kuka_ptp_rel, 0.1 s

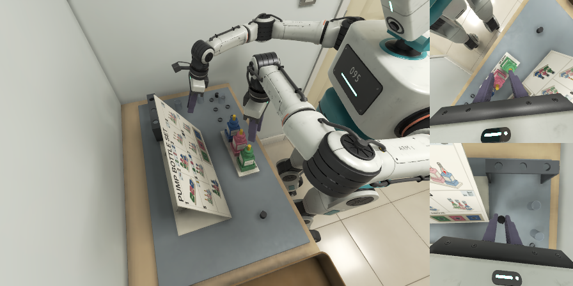R joints 83 30 -82 71 74 -80 35, 635 -188 127, 27 3 -96, 11 -99 0, 21. L joints 105 16 -96 99 106 -87 -128, 395 20 195, -5 2 -100, 49 87 0, 42. Torso joints 371. Base. Camera 541 467 754, -1 -59 -81, -100 3 -1

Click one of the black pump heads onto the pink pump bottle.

R: PTP_REL {A1 0.62, A2 0.14, A3 0.15, A4 5.48, A5 -0.33, A6 -2.27, A7 7.04}
R: GRIP(9.8)
L: PTP_REL {A1 0.03, A2 4.46, A3 -1.51, A4 4.55, A5 0.13, A6 1.71, A7 9.87}
